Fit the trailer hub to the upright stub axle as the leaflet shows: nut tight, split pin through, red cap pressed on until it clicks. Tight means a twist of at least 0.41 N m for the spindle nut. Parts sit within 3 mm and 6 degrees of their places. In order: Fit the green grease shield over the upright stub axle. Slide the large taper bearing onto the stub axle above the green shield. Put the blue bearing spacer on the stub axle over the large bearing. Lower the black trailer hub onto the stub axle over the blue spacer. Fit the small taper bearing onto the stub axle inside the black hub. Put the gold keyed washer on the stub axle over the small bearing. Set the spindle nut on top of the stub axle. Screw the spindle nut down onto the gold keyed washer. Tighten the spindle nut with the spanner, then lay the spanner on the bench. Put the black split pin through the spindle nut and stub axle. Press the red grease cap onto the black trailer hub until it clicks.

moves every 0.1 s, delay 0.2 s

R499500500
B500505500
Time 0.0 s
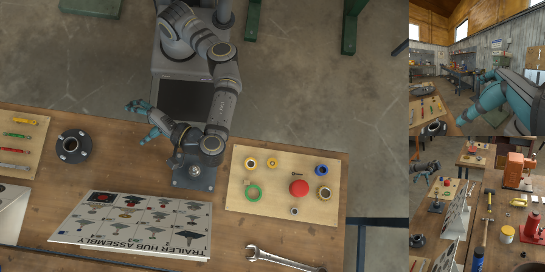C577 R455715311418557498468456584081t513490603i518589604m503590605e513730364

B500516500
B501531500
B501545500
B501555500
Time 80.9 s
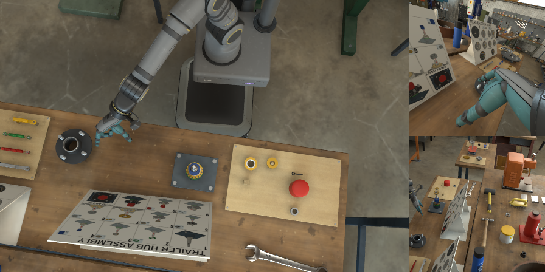C577 R427756310507589454401501486061t512489603i513589604m505536562e499694394

R432521507503498501500
R436526506503498502500
R446529506503499502500
R458529504503499501500
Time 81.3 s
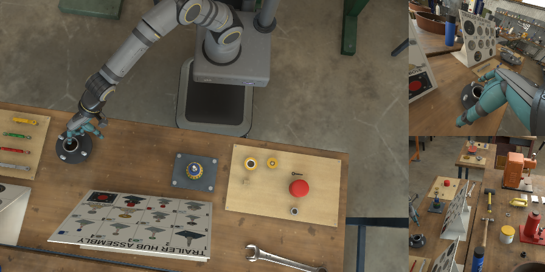C577 R405761312508590458401501483061t512489603i513589604m505536562e483702391

R473526502
R484523501501499501500
R492517500
R497511500
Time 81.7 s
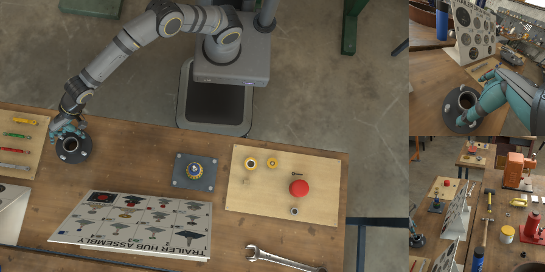C577 R389770314508592461402501482061t512489603i513589604m505536562e471713388

hold
hold
hold
hold
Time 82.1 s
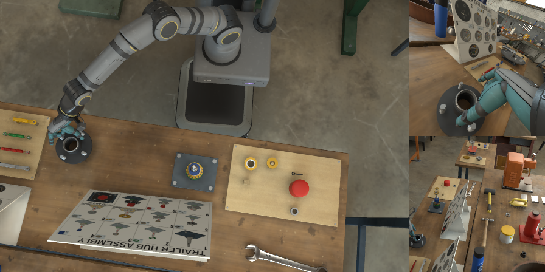C577 R387775315508592461402500481061t512489603i513589604m505536562e469715387

hold
hold
hold
R501499499
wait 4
Ri501500500m500500503
Ri503500500m499502517
Ri505500500m499519535
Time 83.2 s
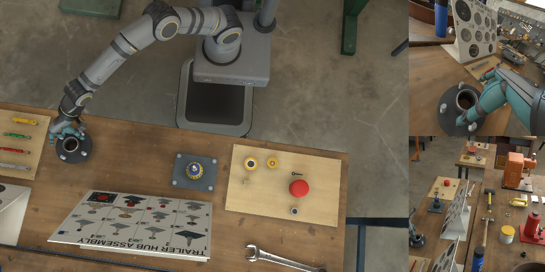C577 R387775314507592461402500481061t512489603i513589604m505536562e469715387

Ri506502500m500547537
Rm501545524
Rm501532508
Rm501516500
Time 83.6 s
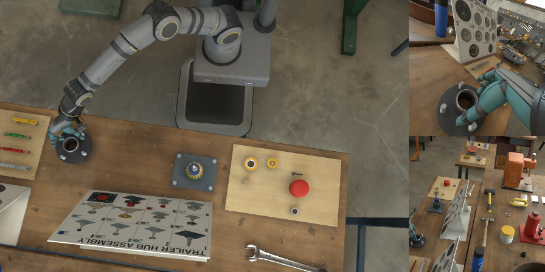C577 R387775314507592461402500481074t512490603i519587605m504565603e469715387

hold
Rt500504501i500499500m500500499
R501503499t500508502i500495501m500495500
R501508498i500495500
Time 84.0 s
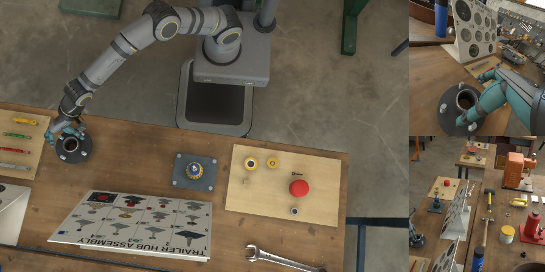C577 R387775314507592461402500481081t513489603i520588605m506589605e469715387

R501514497m500495500
R501518497t500502500i500501499
R501520497i500503498
R501519498i500503498
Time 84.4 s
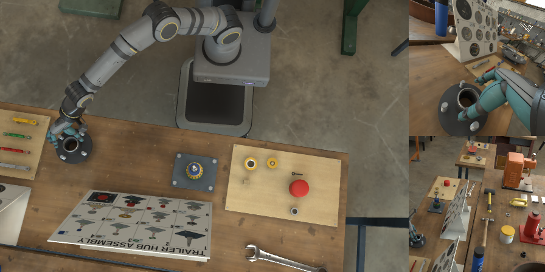C577 R387777314507592461402500481072t513497605i520580607m505582605e469716387

R501515498i501503498
R501512499t500501500i501507498m500499500
R501508499t500508501i500504499m500496500
R500506500t500499500i500504498m500500501
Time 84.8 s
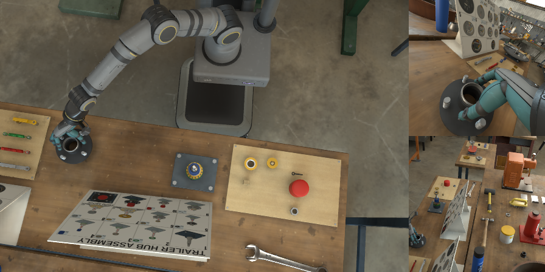C577 R388783313507592461402500481070t513497605i520579607m505581605e468718386

Rt500498500i500501499m500501501
R500502500i500501499m500502500
Ri500502499
Rt500503499i501503498m500497499
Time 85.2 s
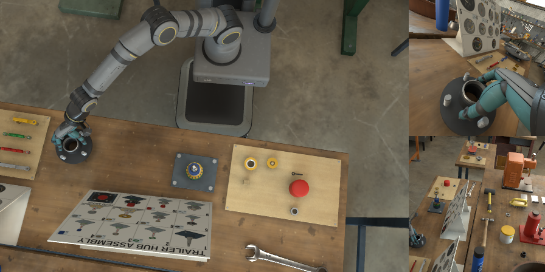C577 R388785313507592461402500481069t513498605i519579607m505580606e468718385

Rt500504500i501504498m500495500
Rt500504500i501508498m500495500
Rt500505500i500508498m500495500
Rm500495500
Rt500504500m500495500
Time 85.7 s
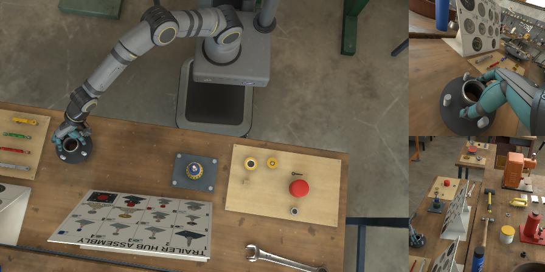C577 R388785313507592461402500481066t513502605i520583606m506577605e468718385

Rt500504500m500495500
Rt500504500m500495500
Ri500498501m499498500
Rt501516499i500492502m499492499
Rt502529496i499486503m499486498
Rt502533493i499485502m499484496
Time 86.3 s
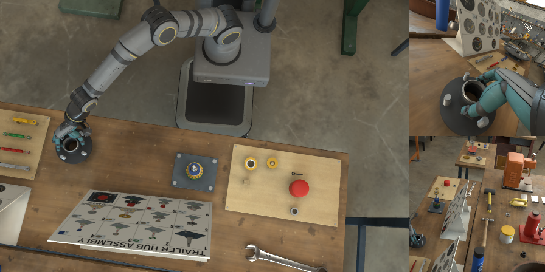C577 R388785313507592461402500481061t513506605i520586605m506573605e468718385

Rt502532492i499488501m500481496
Rt502532492m500480496
hold
Ri500494500
hold
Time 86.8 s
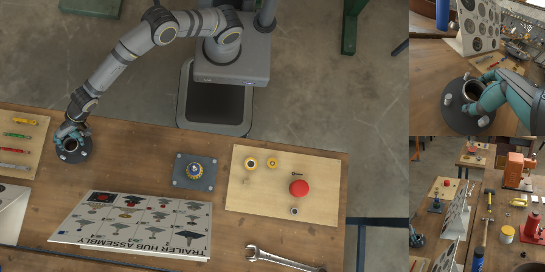C577 R388785313507592461402500481051t513509605i520574608m505573605e468718385

hold
R499498500
R499497500
R499495500
R499493500
R499490500500500500500
R499488500
R500486500
R500485500t503530492m500478494
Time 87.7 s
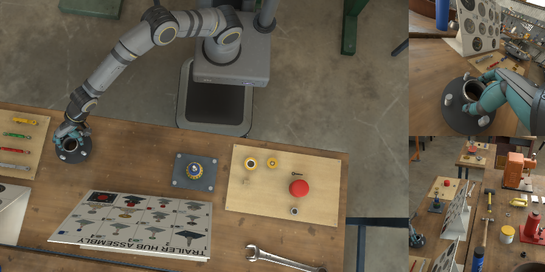C577 R388785313508592462402500481051t512510605i520574607m505573605e468718385

R500487500
R500487501
hold
hold
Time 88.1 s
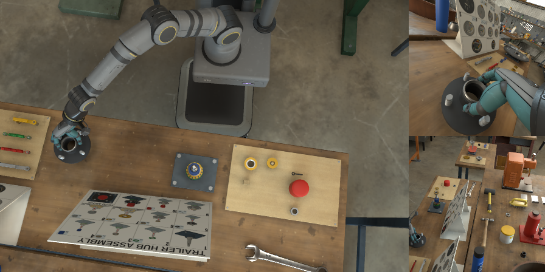C577 R388782313508592462402500481051t512511605i520574607m505574606e468717385

hold
hold
hold
hold
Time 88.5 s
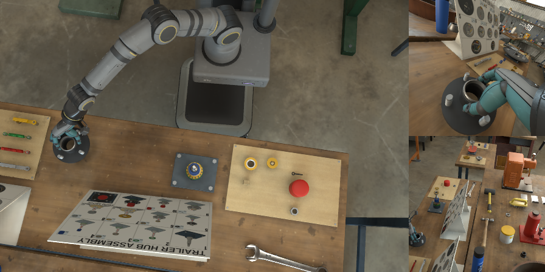C577 R387781313508592462402500481051t512511605i520575607m505574606e469717386

R502495501
R502494502
hold
hold
hold
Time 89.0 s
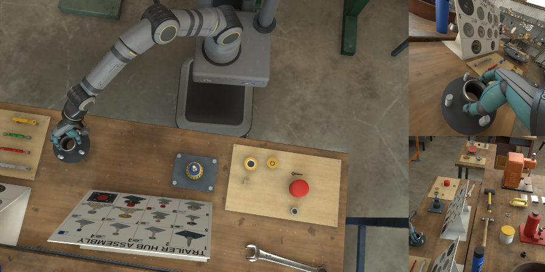C577 R388781313508592462402500481051t512511605i520574607m505574606e469717386

Ri498493500
hold
hold
R501492500
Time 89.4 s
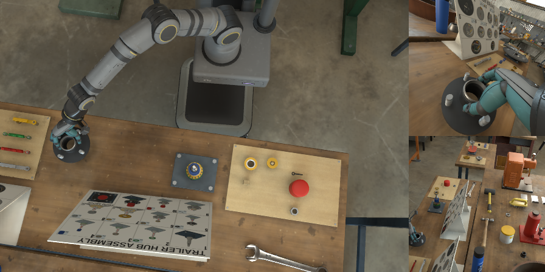C577 R388781313508592462402500481051t512511605i519575607m505574606e469717386

R503488500
R506483500
R511479499
R518475498
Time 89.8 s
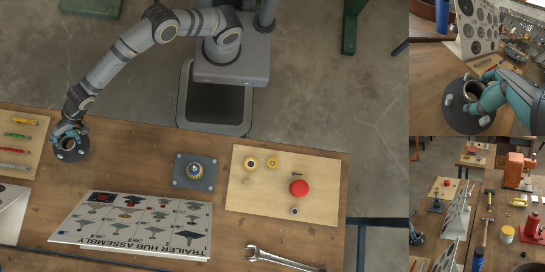C577 R388779313508592462402500481051t512511605i519575607m505574606e469716386

R525472496500498500500
R534470494500494500500
R540470493500489500500
R545470492500485500500
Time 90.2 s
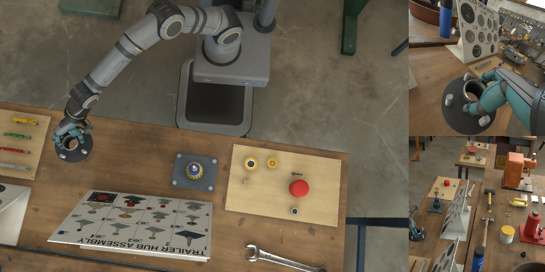C577 R392774312508592462402500481051t512511605i519575607m505574606e473712387

R546472492500483500500
R548474491500482500500
R548475491500482500500e512486519
R549476491499481500500e512488518
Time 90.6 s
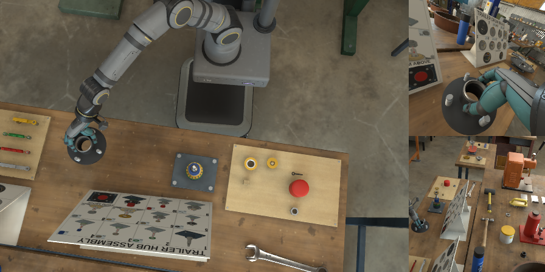C577 R408765309514592463406500465051t512511605i519575607m505574606e479705391

R549477491499482500500e512489516
R549478491499482500500
R549479490500482500500
R549479490500482500500
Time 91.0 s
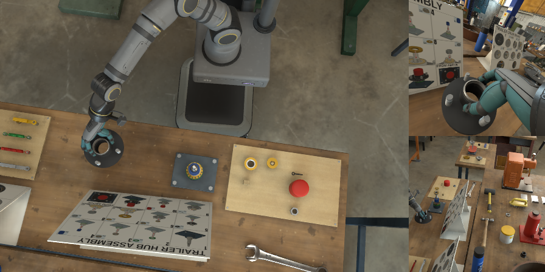C577 R424759306521592466415500447051t512511605i519575607m505574606e483700396

R550480490500482499500
R550480490499482499500
R550482490499482499500
R550482490499482500500
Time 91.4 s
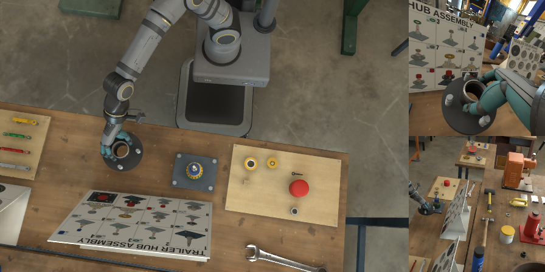C577 R440753303527592471428500431051t512511605i519575607m505574606e488697399

R550483490500482500500
R550483490500482500500
R550484490500482499500e503498501
R551485490499482499500
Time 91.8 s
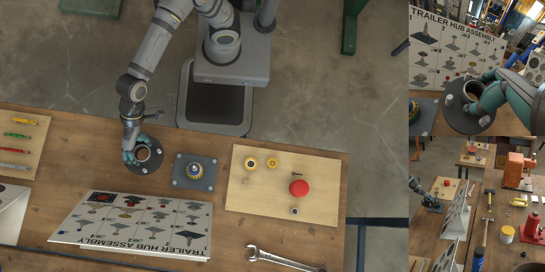C577 R456749299532592477443499418051t512511605i519575607m505574606e492695401

R551486490499482499500
R551487489499482499500
R550488489500482499500
R544490491500484499500
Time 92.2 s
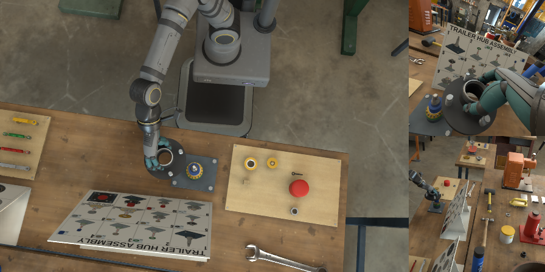C577 R471746296536591482458499409051t512511605i519575607m505574606e493695401

R537493493500487499500
R527496495499490500500
R520498496499493500500
R512499498499495500500
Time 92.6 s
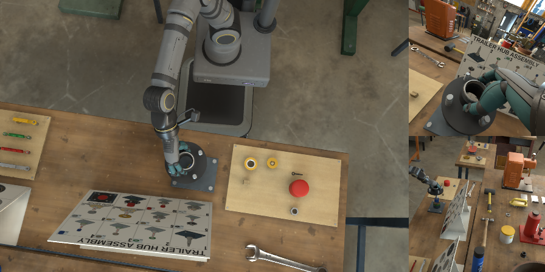C577 R486744293540591490475500403051t512511605i519575607m505574606e493695399

R506499499
hold
hold
hold
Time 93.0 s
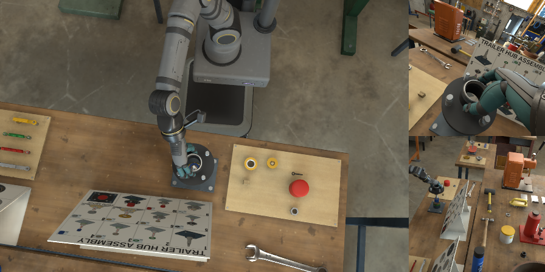C577 R492744292540591492482499402051t512511605i519575607m505574606e493695398

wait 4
R499497501
hold
hold
hold
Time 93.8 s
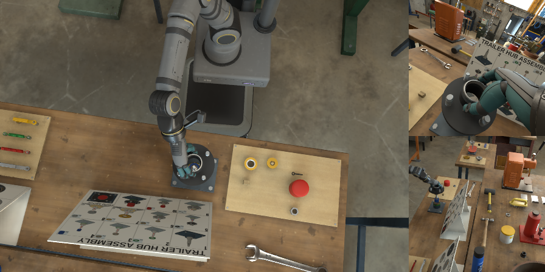C577 R492745292540591492482499402051t512511605i519575607m505574606e492695398

R499497500500499500500
R499500500
R499504500
R499509501500499500500
R499515501
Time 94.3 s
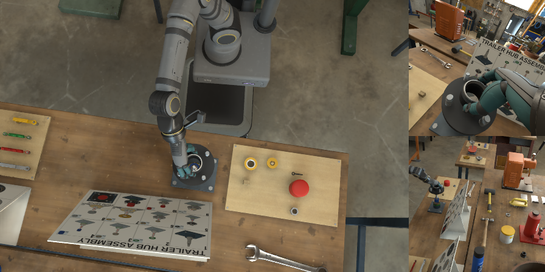C577 R492745292540591492483499401051t512511605i519575607m505574606e492696398

R499520501
R499523501
R499524501
R499524501
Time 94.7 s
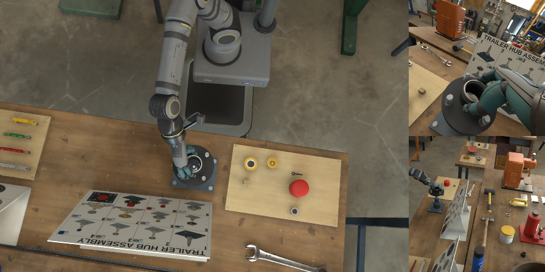C577 R492750292541591493484499401051t512511605i519575607m505574606e490697397

R499525501
R500525501
R500524500
R500521500
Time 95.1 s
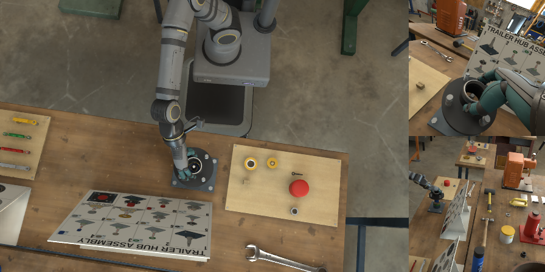C577 R492760292541591493484499401051t512511605i519575607m505574606e487698396

R499517500
R499513501
R499509501
R499504501
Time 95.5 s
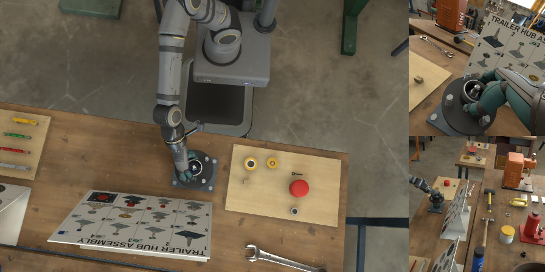C577 R492768292541591493484499401051t512511605i519575607m505574606e484700395

R500504501t503523496i499494501m501483496
R500502501t501508499i500498500m500494499
Rt500499500i500501500m500501500
Rt500499500m500501500
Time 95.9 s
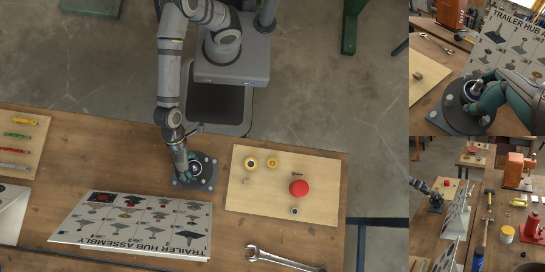C577 R492772292541591493484499401051t512511605i519575607m505574606e483701394

Rt500499500i500502500m500502500
Rt500498500m500502500
Rt500494499i500505499m500505500
Rt501489500i500508499m500507500
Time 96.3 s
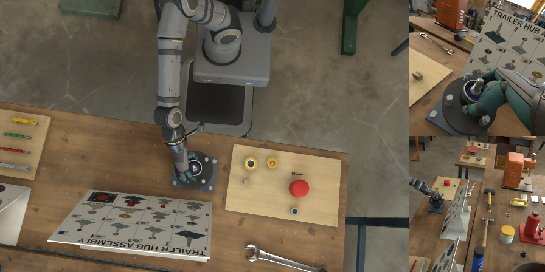C577 R492772292540591492484499401056t512508605i519577607m505577606e482701394

Ri501509498m501504500
Rt501495500m501500499
Ri501503499m501497500
Ri500501500m500498500
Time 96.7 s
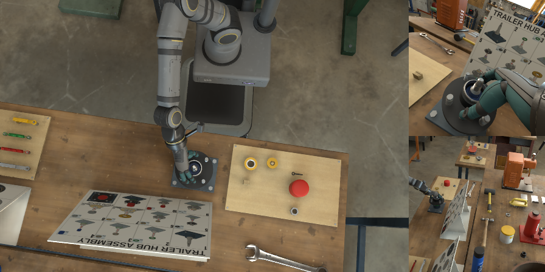C577 R492772292540591493484499401074t512498605i519586605m505583606e483701394

Ri500499500
Ri500497501
Ri500496501
Ri500496500
Ri500497500
Ri500497500
hold
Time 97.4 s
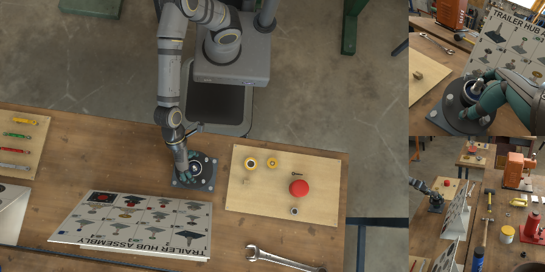C577 R492772292540591493484499401071t513498604i520583606m505580606e483701394

R500500499
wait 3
R498489500500503499500
R497476501500507498500t500497500i500503500m500503500
R500458503499512498500t500492499i500506500m500509500
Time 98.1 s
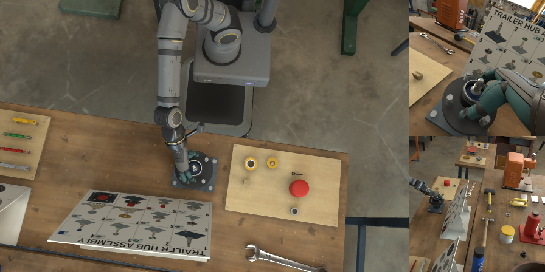C577 R492772292541591493484499401069t513498604i520580606m505580606e483701394

R506448506499515497500t500492499i500506499
R517457507500515498500i500506499
R526473507500513498500e548482514
R533486507500511498500e556486509
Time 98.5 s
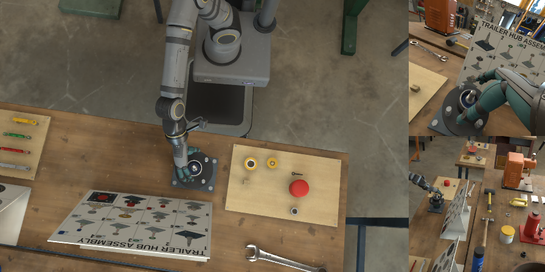C577 R492761293541590487473499404081t513491604i520586605m505587606e490696398

R538500507500512497500
R547514508500514497500
R554525508499517497500
R557531508498519497500
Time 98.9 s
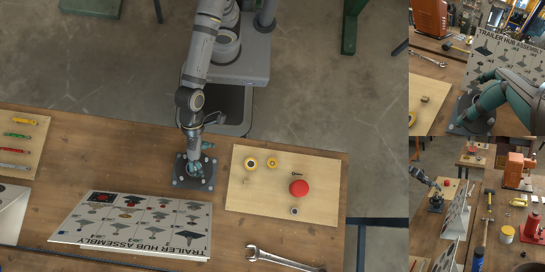C577 R503754295541589480458500409081t513489603i520588605m505589606e509691401

R556535509498520497500
R555540509498520497500
R551542508498519498500
R542539506498516498500
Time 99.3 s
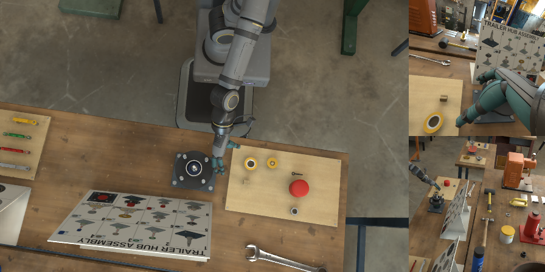C577 R521765297539587471440500420081t513489603i520588605m505589606e535693402

R532533505499513498500
R523526503499510498500
R516520502500507499500
R509514501500505499500
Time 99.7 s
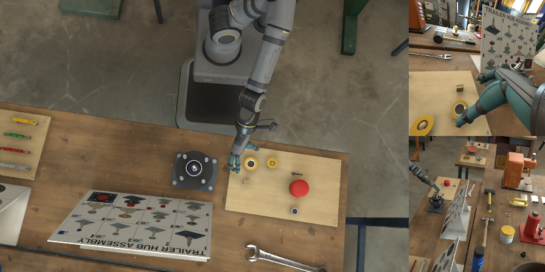C577 R535777299535586462427500432081t513489603i520588605m505589606e552701403

R504508501
R501504500
hold
hold
